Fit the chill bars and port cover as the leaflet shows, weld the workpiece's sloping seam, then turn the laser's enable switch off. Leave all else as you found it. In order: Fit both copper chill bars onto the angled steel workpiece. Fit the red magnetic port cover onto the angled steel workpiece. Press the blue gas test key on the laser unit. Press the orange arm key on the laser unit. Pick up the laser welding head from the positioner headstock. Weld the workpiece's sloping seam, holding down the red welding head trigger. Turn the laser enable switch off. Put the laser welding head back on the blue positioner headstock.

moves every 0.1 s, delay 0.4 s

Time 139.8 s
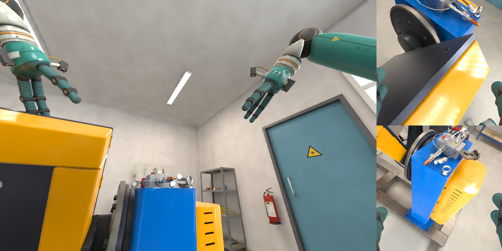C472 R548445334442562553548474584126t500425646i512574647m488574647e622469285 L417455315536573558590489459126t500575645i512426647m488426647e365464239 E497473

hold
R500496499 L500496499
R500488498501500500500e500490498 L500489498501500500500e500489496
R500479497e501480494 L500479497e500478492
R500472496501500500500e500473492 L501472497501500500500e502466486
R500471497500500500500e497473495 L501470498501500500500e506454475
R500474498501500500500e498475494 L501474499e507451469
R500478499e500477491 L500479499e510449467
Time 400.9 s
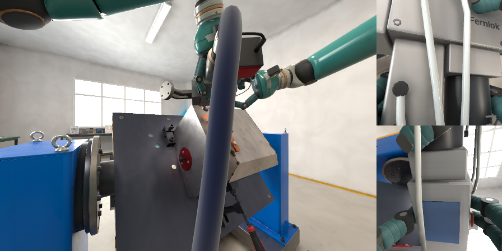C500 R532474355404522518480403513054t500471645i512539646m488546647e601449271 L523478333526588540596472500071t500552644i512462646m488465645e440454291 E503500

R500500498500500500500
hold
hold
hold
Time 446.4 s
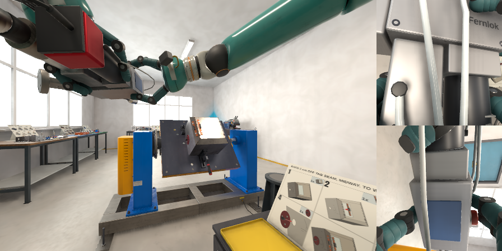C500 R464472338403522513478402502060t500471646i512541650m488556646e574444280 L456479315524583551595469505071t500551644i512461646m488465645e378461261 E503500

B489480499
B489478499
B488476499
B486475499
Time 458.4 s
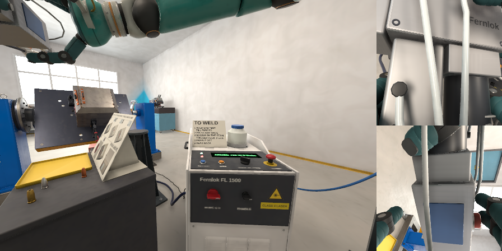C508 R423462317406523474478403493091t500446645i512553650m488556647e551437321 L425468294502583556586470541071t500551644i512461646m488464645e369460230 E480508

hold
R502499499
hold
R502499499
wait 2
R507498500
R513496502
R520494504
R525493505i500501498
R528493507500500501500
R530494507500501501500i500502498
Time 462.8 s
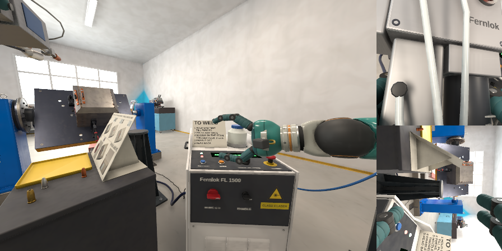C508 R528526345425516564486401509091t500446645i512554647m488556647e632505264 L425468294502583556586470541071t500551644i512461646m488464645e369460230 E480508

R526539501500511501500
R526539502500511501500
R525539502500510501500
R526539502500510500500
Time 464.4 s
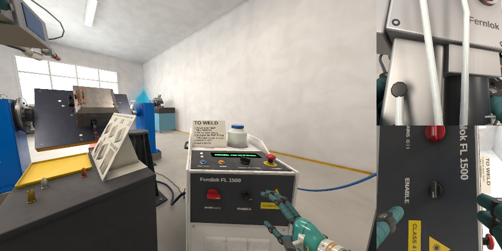C508 R571590349470513594496401513091t500446645i512554647m488556647e589549226 L425468294502583556586470541071t500551644i512461646m488464645e369460230 E480508

hold
R500500500
hold
hold
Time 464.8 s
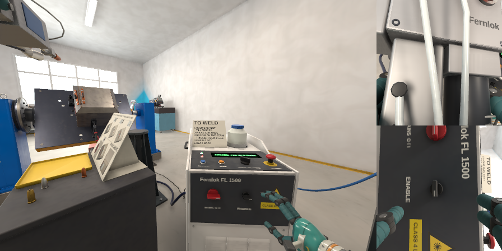C508 R571590349470514595496401513091t500446645i512554647m488556647e589549226 L425468294502583556586470541071t500551644i512461646m488464645e369460230 E480508

hold
R499501502t500505501i500495500m500495500
R498502506t500511501i500488500m500489500
R497503510t500510500i500488500m500489500
R497504513500501500500i500488500m500489500
R496504514t500503500i500488500m500488500
R495505514t500503500i500488500m500488500
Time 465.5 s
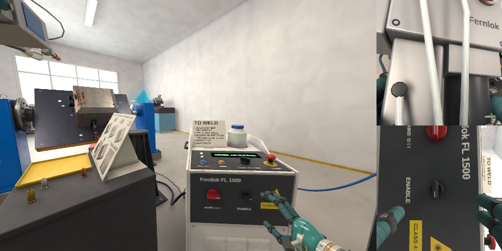C508 R570591350470513595496401513086t500449646i512552647m488553647e589549227 L425468294502583556586470541071t500551644i512461646m488464645e369460230 E480508

R496505514t500505500i500488500m500488500
R496504514t500511500i500490500m500488500
R496504514499500501500t500512500i500495500m500494500
R496503514t500512500i500496500m500494500
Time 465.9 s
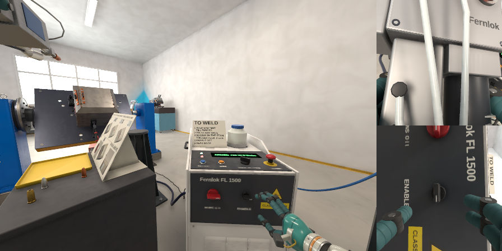C508 R568593355471513595496401513063t500457646i512536647m488539647e587551232 L425468294502583556586470541071t500551644i512461646m488464645e369460230 E480508

R496503513t500503499i500495499m500495499
R497502511t500509497i500490497m500489497
R497501511t500503499i500498499m500498499
R497501511t500508498i500497499m500496499
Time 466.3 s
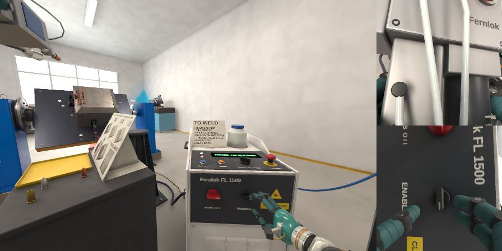C508 R566595362471514595496401513040t500469646i512526647m488527647e585552239 L425468294502583556586470541071t500551644i512461646m488464645e369460230 E480508

R497501511t500499502i500505502m500504502
R498502510m500504501
R498501509i500504501
R499501506t500499500
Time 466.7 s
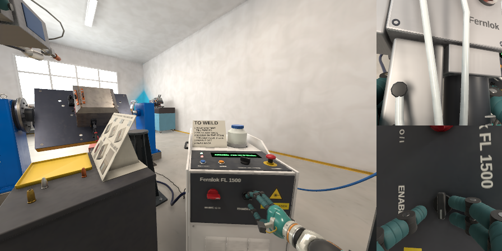C508 R564596367471514595497401514026t500476644i512520645m488520645e583553245 L425468294502583556586470541071t500551644i512461646m488464645e369460230 E480508

R499500506
Rm500502502
Rm500502503
Rm500503503
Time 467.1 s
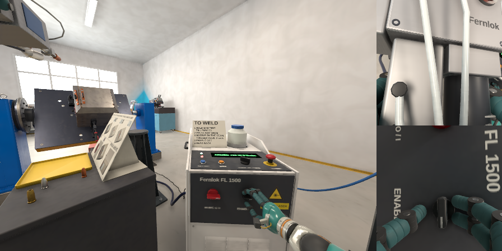C508 R563596371471514595496401513031t500475646i512524647m488523645e582553249 L425468294502583556586470541071t500551644i512461646m488464645e369460230 E480508

Rm500503504
hold
Rt500504500i500496500m500505503
Ri500495500m500504501
Rt500504500m500503501
Rt500504500i500495500
Rt500504500i500495500m500503502
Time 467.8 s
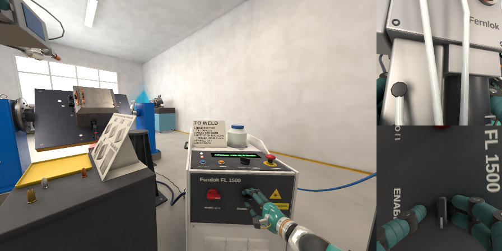C508 R563596371471513595496401513031t500475645i512524646m488523645e581553249 L425468294502583556586470541071t500551644i512461646m488464645e369460230 E480508

Rt500504500i500495500m500504502
Rt500504500i500495500
Rt500504500i500500499
Rt500504500i500500499
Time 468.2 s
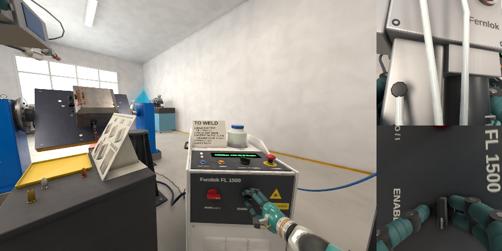C508 R563596371471513595496401513024t500480645i512519646m488523644e581553250 L425468294502583556586470541071t500551644i512461646m488464645e369460230 E480508

Rt500504500
Rt500504500
Rt500504500i500501500
Rt500505500
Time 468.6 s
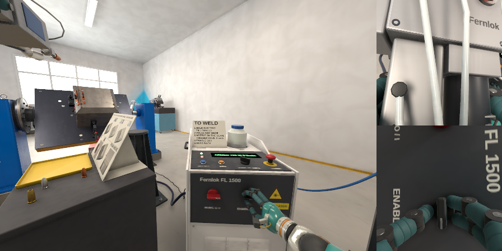C508 R563596371471513595497401513017t500485645i512516647m488523644e581553250 L425468294502583556586470541071t500551644i512461646m488464645e369460230 E480508

Rt500505500
Rt500502499
Rt500506497i500495499m500499502
Rt500512494i500490497m500494500
Rt500515492i500487496m500491499
Rt500513493
R500499505500500500500m500492499
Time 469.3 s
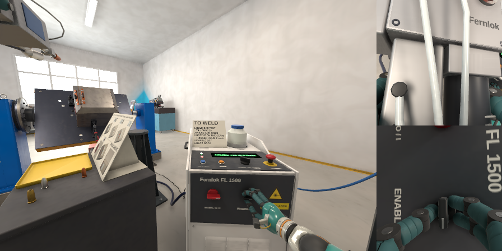C508 R563597371471514595496401513013t500491646i512519647m488524644e581553250 L425468294502583556586470541071t500551644i512461646m488464645e369460230 E480508

Ri500487495
hold
hold
R500498505499500492500
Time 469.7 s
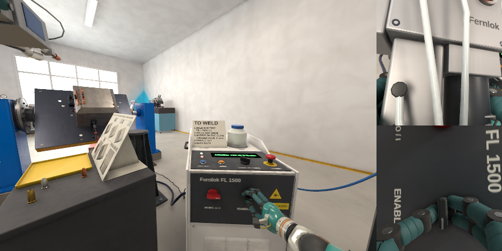C508 R563597371471514595496401513009t500493644i512517646m488523644e581553250 L425468294502583556586470541071t500551644i512461646m488464645e369460230 E480508

R499498505499500485500
R499498504499500482500
R499498504499500481500
R499498504499500481500
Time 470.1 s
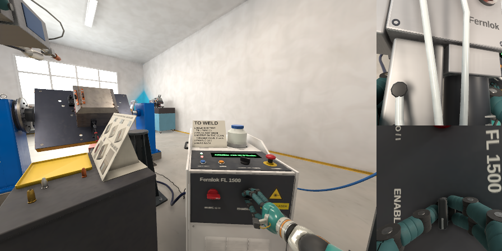C508 R563597371472514595495401513009t500493644i512517646m488523644e581553250 L425468294502583556586470541071t500551644i512461646m488464645e369460230 E480508

R498498504499500482500
R498498504499499482500
R498498504499499481500
R497499504499500481500
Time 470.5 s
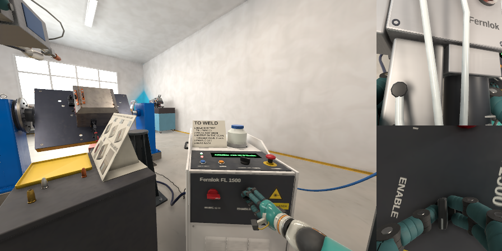C508 R563596371477523595469406515009t500493644i512517646m488522644e583553248 L425468294502583556586470541071t500551644i512461646m488464645e369460230 E480508

R497499504499500482500
R496499504499499482500e511495510
R496499504499499482500
R496500504499499482500
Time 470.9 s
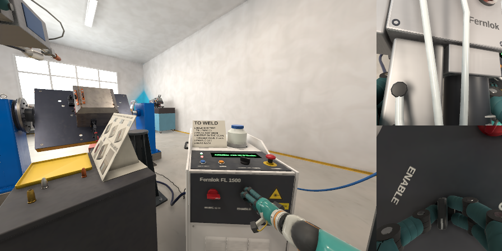C508 R564596371484529594444419516009t500493644i512517646m488522644e585552247 L425468294502583556586470541071t500551644i512461646m488464645e369460230 E480508

R496500504499499481500
R495500504499499481500
R495500504499499482500
R495501504499499482500t500515493i500489496
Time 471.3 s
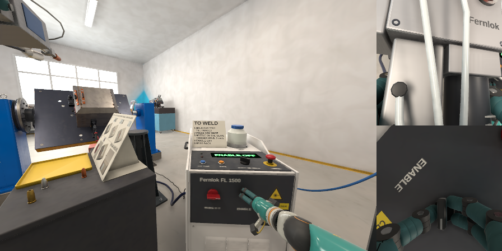C508 R564596371493534594425437517009t500492644i512516646m488522644e589551249 L425468294502583556586470541071t500551644i512461646m488464645e369460230 E480508

R495501504499499482500
R495501504498499482500
R495501504498499482500
R495502504499499482500
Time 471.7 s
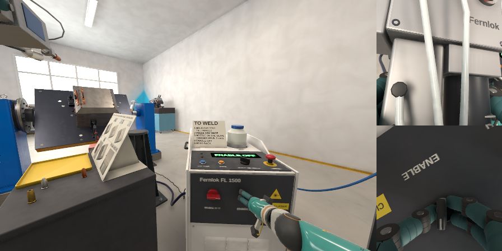C508 R564596371502536593410460518009t500492644i512516646m488521644e591550252 L425468294502583556586470541071t500551644i512461646m488464645e369460230 E480508

R495502504499499481500
R495502504499499481500
R495502504499499483500
R495502504499499490500
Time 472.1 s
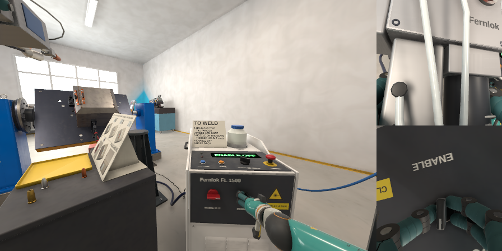C508 R564595371512536593403486518009t500492645i512515646m488521644e591549255 L425468294502583556586470541071t500551644i512461646m488464645e369460230 E480508

hold
hold
R500500500500500500500
hold
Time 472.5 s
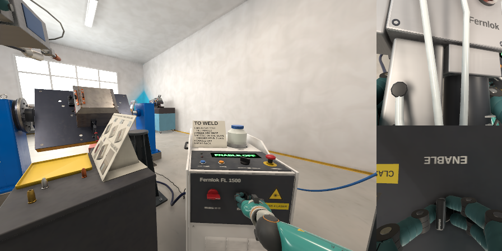C508 R564595371521532592402512518009t500491645i512515646m488520644e588550257 L425468294502583556586470541071t500551644i512461646m488464645e369460230 E480508

hold
hold
R501500500500500500500
hold
hold
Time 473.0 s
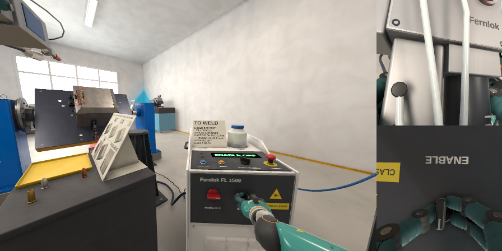C508 R564595371522532592403513519009t500491645i512515646m488521644e588550257 L425468294502583556586470541071t500551644i512461646m488464645e369460230 E480508

hold
R501500500500500500500
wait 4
R499500501t500508496i500494498m500496499
R497502503499499500500t500501500i500499500m500499500
R495503504t500499500i500501500m500501500
Rt500498500i500503500m500504501
Rt500497500i500505500m500505501 L501494498
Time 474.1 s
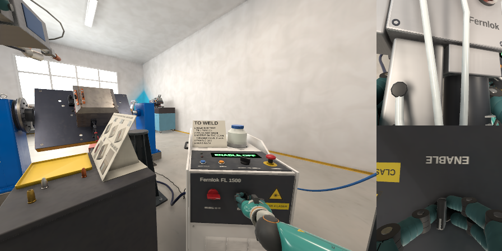C508 R564595371521532592402512518009t500492645i512516646m488521645e588550257 L425468294502583556586470541071t500551644i512461646m488464645e369460230 E480508

Rt500491500i500508500m500510501
R499501503t500478500i500515501m500523502
Rt500466499i500522501m500535502
Rt500466498i500526500m500548500
